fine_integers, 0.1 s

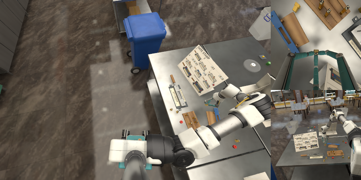R 416 -662 940, 1 -2 -100, 84 54 -1, 8, tips 0 -12 199, 13 8 199, -3 2 199. Base. Camera 37 -13 1996, 42 3 -91, 4 -100 -1
41589,-66193,93980,15054,27376,-265,833,0,-1246,19938,1255,831,19926,-341,244,19864,0,0,0

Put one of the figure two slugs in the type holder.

40692,-58410,95631,11697,28888,-1128,0,0,-459,19714,249,42,19523,439,-146,19560,-4,-5,2
